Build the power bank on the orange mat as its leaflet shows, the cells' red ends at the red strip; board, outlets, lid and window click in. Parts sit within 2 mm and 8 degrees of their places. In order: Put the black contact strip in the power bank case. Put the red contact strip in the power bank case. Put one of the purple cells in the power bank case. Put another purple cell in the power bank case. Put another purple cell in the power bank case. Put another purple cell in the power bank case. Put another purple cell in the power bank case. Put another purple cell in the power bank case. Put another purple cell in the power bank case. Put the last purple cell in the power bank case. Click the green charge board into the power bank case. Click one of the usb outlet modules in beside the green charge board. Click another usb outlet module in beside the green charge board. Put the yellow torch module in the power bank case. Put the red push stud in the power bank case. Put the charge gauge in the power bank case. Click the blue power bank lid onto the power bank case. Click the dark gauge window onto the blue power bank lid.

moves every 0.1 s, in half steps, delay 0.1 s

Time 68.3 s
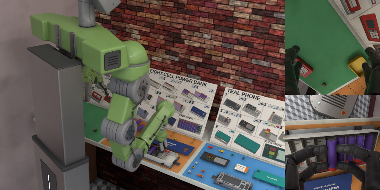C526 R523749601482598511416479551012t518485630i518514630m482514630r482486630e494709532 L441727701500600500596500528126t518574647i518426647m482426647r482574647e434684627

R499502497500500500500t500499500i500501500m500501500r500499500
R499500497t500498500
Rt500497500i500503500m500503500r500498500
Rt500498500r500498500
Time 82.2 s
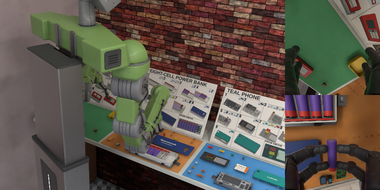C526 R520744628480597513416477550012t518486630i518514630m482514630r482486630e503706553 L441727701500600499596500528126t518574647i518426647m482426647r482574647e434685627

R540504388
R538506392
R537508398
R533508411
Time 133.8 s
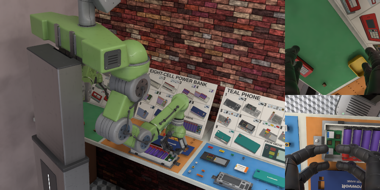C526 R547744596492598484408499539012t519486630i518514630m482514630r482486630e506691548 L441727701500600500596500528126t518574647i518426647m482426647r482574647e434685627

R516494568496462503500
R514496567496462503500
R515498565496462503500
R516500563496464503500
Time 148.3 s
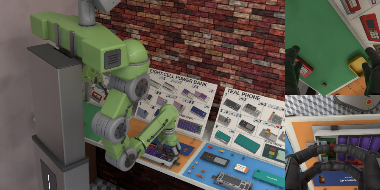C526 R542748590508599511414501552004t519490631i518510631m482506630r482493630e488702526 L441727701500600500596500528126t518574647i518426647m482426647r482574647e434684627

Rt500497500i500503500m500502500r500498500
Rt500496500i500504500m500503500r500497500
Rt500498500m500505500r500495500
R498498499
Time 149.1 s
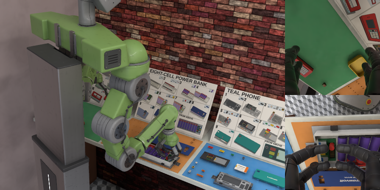C526 R541748590508599511414501552012t519486631i518514631m482513630r482487631e488702525 L441727701500600500596500528126t518574647i518426647m482426647r482574647e434684627

R491478531
R482480558
R475486582i500500499
R471490595
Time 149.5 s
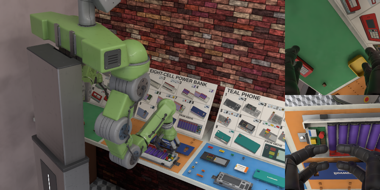C526 R538744601508599511414501552014t519485630i518515631m482515631r482485631e493702532 L441727701500600500596500528126t518574647i518426647m482426647r482574647e434684627

R471494599
R471496599502502501500
R469498599
R469498599504500502500
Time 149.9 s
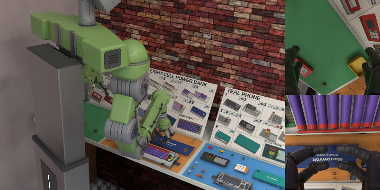C526 R533743622508599511415502552014t519485630i518515630m482515631r482485631e500702547 L441727701500600500596500528126t518574647i518426647m482426647r482574647e434684627

R471502595
R474506590504500502500
R477508578
R483508563
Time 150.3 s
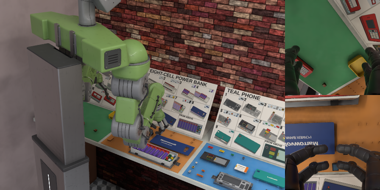C526 R527744639508599511415501552014t519485630i518515630m482515631r482485631e502700558 L441727701500600500596500528126t518574647i518426647m482426647r482574647e434684627

R488508543
R491506527
R496502513
R498500504502500501500
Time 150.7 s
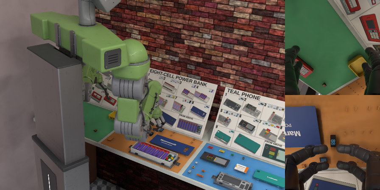C526 R525746648507599512415500552014t519485630i518515630m482515631r482485631e503699567 L441727701500600500596500528126t518574647i518426647m482426647r482574647e434684627

hold
hold
hold
R501514498
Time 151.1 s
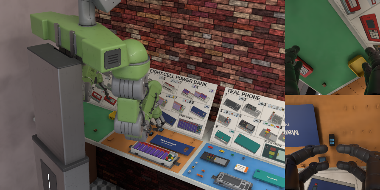C526 R525746649507599512415500552014t519485630i518515630m482515631r482485631e503699567 L441727701500600499596500528126t518574647i518426647m482426647r482574647e434684627

R501528498499502502500
R501532498497502501500
R502524496
R499512497
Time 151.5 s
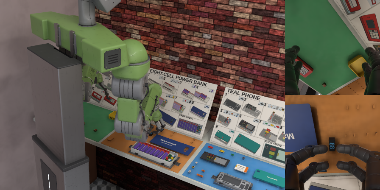C526 R525751649507599511415500553014t519485630i518515630m482515631r482485631e503699567 L441727701500600499596500528126t518574647i518426647m482426647r482574647e434684627

hold
R499498497
Rt500503500i500498500m500497500r500503500
Rt500505500i500495500m500495500r500505500
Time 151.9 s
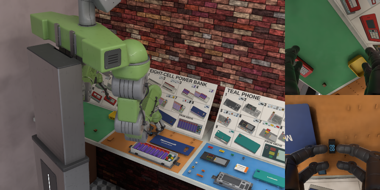C526 R525752649507599511415500553013t519485630i518515630m482515631r482486631e503700567 L441727701500600500596500528126t518574647i518426647m482426647r482574647e434684627

Rm500495500r500505500
Rt500504500i500495500m500495500r500505500
Rt500499500i500500501m500495500r500505500
Rm500495500r500505500
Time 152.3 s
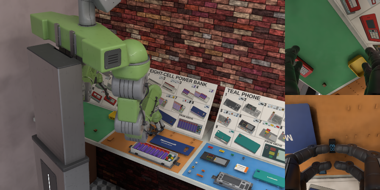C526 R525752649507599511415500553007t519489631i518511631m482509631r482491631e503700567 L441727701500600499596500528126t518574647i518426647m482426647r482574647e434684627

Rt500501499i500498499m500499499r500501499
Rt500503498i500494497m500497497r500503497
Rt500504498i500493496m500495496r500504496
Ri500493497r500504498
Rt500505498r500504498
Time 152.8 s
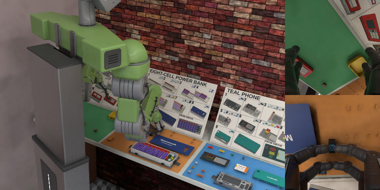C526 R525752649507599511415500553006t519489631i518511631m482506629r482494629e503700567 L441727701500600500596500528126t518574647i518426647m482426647r482574647e434684627

Ri500492496m500495498r500505498
Rt500506497i500491495m500494497r500506497
R500498496
R504486488
R509472473
R519458447
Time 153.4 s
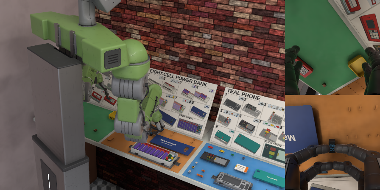C526 R526750646507599511415500553006t519489631i518511631m482506630r482494629e503700565 L441727701500600499596500528126t518574647i518426647m482426647r482574647e434684627

R528456420
R535464401500498500500
R538480392
R540492388497498501500
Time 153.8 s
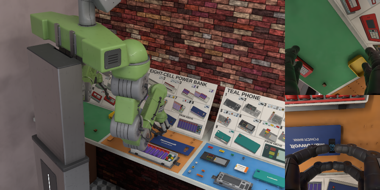C526 R533743628507599512415499552006t519489631i518511631m482506630r482494629e502702551 L441727701500600499596500528126t518574647i518426647m482426647r482574647e434684627

R541498389
R540502392
R537506398
R530508412e474494454
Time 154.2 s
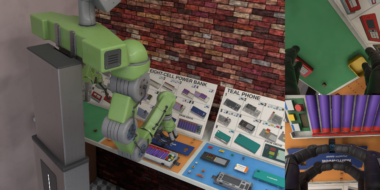C526 R541743606506599512414499552006t519489631i518511631m482506630r482494629e497703537 L441727701500600499596500529126t518574647i518426647m482426647r482574647e434684627

R524508429e477492466
R518508451498498499500
R511506468
R505502485498500499500
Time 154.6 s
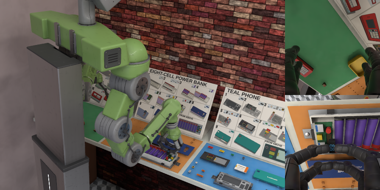C526 R544744596506599511414499551006t519489631i518511631m482506630r482494629e493702532 L441727701500600499596500528126t518574647i518426647m482426647r482574647e434684627

hold
hold
R498508499498500499500
R498518499
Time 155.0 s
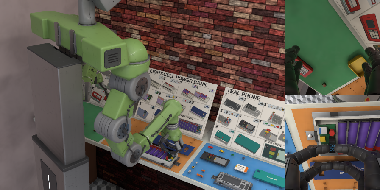C526 R545745595506599510414500551006t519489631i518511631m482506630r482494629e493702531 L441727701500600500596500528126t518574647i518426647m482426647r482574647e434684627

R499520497498500499500
R499516497
R499508497499498497500
hold
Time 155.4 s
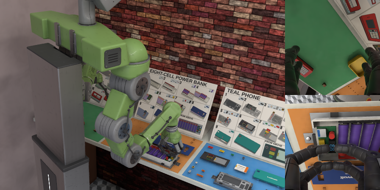C526 R545748595507599509414501551006t519489631i518511631m482506630r482494629e493703531 L441727701500600500596500528126t518574647i518426647m482426647r482574647e434684627

R499500497500500500500
hold
hold
Rt500507496
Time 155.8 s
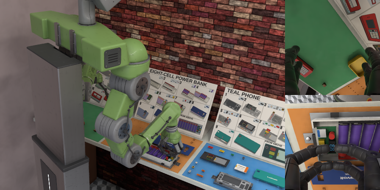C526 R545748595507599509414501551006t519489631i518511631m482506630r482494629e493703531 L441727701500600500596500528126t518574647i518426647m482426647r482574647e434684627

Rt500506496i500492496
Rt500502499i500497499m500498499r500502499
Rt500499500i500501500m500501500r500499500
hold
Rt500498500i500502500m500502500r500498500
